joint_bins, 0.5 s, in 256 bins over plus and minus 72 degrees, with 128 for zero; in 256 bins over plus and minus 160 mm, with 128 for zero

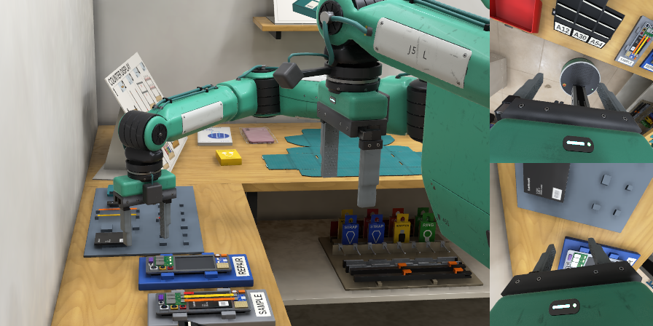R joints 85 55 -89 94 87 -88 114, 618 -352 60, -1 0 -100, -97 -26 1, 67. L joints 126 48 -95 115 121 -100 69, 449 203 333, 0 0 -100, 0 -100 0, 110. Torso joints 545. Camera 845 1102 649, -27 -92 -29, -96 28 1

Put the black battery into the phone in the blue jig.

129 129 127 119 129 129 83 167 128 128 128 128 128 128 128 255 128
